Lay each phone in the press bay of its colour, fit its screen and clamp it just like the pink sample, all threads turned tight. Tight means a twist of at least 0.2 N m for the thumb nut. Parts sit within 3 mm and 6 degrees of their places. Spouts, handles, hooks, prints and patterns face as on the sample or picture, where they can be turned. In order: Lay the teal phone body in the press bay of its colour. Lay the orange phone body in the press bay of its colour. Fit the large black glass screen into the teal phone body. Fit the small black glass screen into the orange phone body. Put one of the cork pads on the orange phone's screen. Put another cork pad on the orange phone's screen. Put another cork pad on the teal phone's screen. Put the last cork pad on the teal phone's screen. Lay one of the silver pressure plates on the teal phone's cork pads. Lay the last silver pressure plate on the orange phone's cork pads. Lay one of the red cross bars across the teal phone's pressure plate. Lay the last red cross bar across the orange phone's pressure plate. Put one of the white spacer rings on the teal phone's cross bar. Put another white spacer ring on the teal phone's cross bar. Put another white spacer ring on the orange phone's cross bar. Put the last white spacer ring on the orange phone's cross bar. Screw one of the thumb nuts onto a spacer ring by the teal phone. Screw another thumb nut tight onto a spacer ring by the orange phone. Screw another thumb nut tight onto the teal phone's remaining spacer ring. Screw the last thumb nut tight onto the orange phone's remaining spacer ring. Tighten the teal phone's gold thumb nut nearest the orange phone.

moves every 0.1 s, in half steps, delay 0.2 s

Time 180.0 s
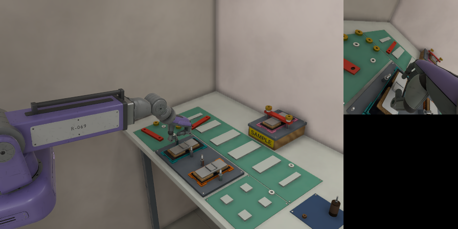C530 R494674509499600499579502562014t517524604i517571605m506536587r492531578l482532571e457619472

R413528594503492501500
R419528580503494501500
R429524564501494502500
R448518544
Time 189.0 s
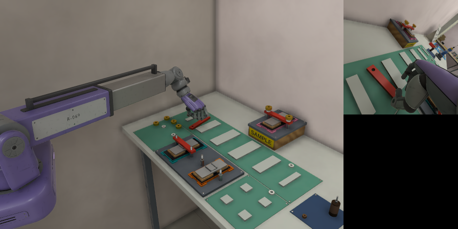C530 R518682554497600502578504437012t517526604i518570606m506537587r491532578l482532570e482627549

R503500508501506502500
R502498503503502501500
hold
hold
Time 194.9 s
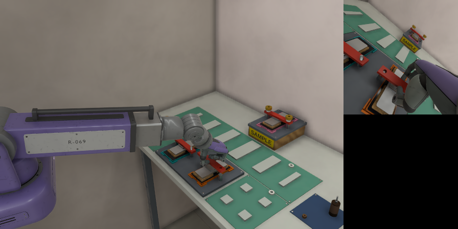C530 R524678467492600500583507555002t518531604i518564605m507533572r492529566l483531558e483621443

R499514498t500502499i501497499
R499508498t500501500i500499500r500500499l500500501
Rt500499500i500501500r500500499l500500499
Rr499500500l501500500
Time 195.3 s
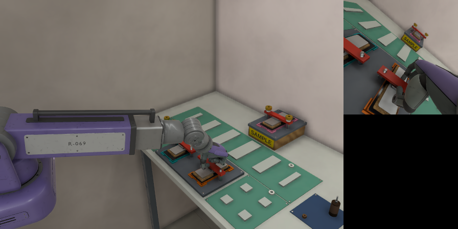C530 R524681467492600500583507555002t518531604i518564605m507533572r492529566l483531558e483624443

Rt500499500i500501500r499500500l501500500
Rt500498500i500501500r500500501l500500501
Rt500496500i499503500m500501504r500500503l500500502
Rt500494501i499506500m500502508r500501505l500499505
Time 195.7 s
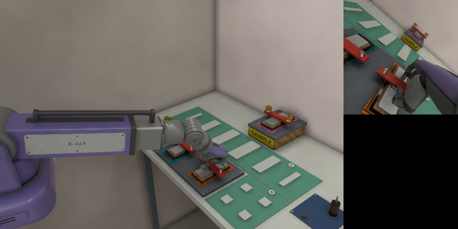C530 R524681467492600500583507555005t518530604i518565605m507533572r492529566l483531558e483625443

Rt499496500m500502509r499501505l500500505
Rm500503505r499502505l500500506
Rm500501503r500501503l500502507
Rm500501503r500501503
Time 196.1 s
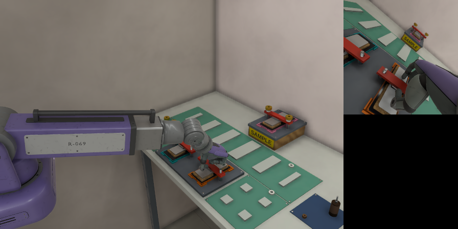C530 R524681467492600500583507555014t517524604i517571605m507535581r491531573l482531564e483625443

Rm500501503r500500502l500501505
Rm500501503r500500502l500501502
Rl500501502
Rm500500502r500500501
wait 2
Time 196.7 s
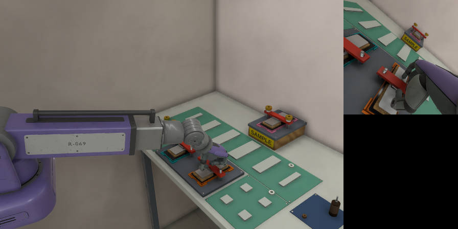C530 R524681467492600500583507555015t517524604i517571605m507536586r492532578l482533570e483625443

R494482509t500501500i500499500
R486468526t501504499i501496499m500500499r500499498l501500499
R470466556499500498500t500501500i500499500m500500501r499500500l500500501
R456474582501500497500t500503499i500497499m500500499r500499498l500500499
R446480603501500497500t500499500i500501500m500500501r500500501l500500501
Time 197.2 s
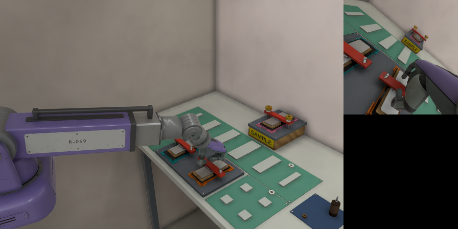C530 R521677473493600499583507555011t517526604i518569605m507536586r491531578l482532570e480621448

R443486610
R442492615501500497500i500501501
R442494615
R439496615r500500499
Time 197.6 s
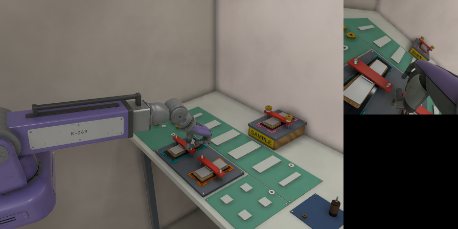C530 R511674493494600499584506555012t517526604i518570605m507536587r491531578l482532570e472619461

R443500612502498499500
R443516610
R448532602502500496500
R456538582
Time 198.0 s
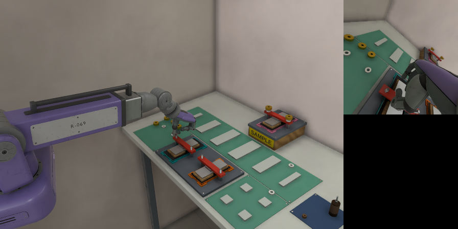C530 R498675519496600499583504555012t517526604i518570605m507536587r491531578l482532570e460620485

R466534561
R479524538502500499500
R487514520
R492506510501500497500
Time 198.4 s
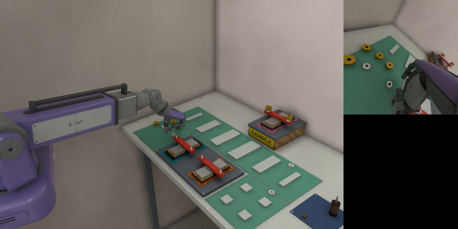C530 R491682533497600499584503555012t517526604i518570605m507536587r491531578l482532570e454625496

R496502505
hold
hold
hold
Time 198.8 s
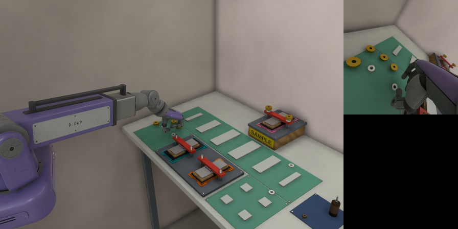C530 R489683535499600499584501555012t517526604i518570605m507536587r491531578l482532570e452627499

R501510497502500499500
R501524497
R501532497502500499500
R499530498t500501501i500498500
R499524498t500505500i500495499
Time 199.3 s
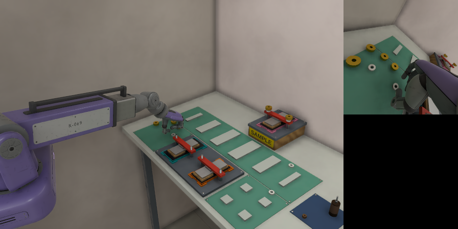C530 R490687535499600500584501555012t517526604i518570605m507536587r491531578l482532570e452631499

R499516498
R501506497i500495500
Rt500502500i500495500
Ri500496499
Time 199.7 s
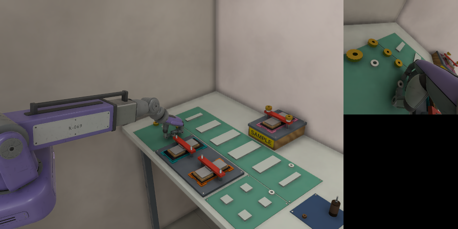C530 R490692535500600500584500555006t517530604i518565605m507536587r491531578l482532570e452634499

R499500498t501502500i501495499
Rt500499499i500499499
Rt500502499i500497499m500499497r500499497l501500498
Rm500498496r500499496l502499496
